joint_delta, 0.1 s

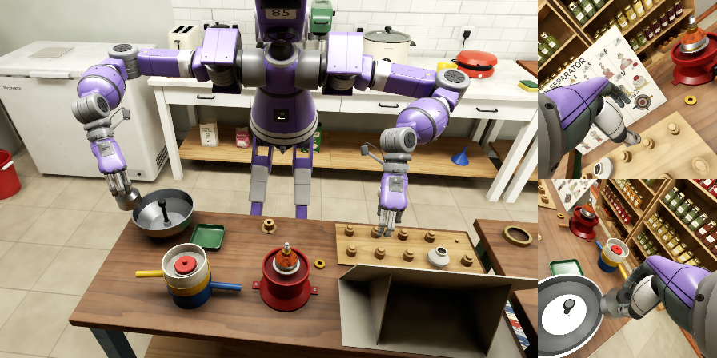R joints 85 94 -61 105 109 -52 -32, 444 -406 233, 0 0 -100, 81 58 0, 31, tips 15 23 124, 21 69 125, 4 69 125, -13 64 122. L joints 75 85 -61 129 48 -54 53, 450 306 171, 1 0 -100, -100 5 -1, 64, tips 15 -8 125, 24 -87 125, 7 -87 125, -10 -40 66. Torso joints 402. Base. Camera 1124 70 827, -78 -8 -62, -10 99 0

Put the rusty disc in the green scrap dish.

R500500500499501500499485t502515496i500491498m501494498r500501500 L559421491541485381552501t500500500i500500500m500499500r500500500 B500500500
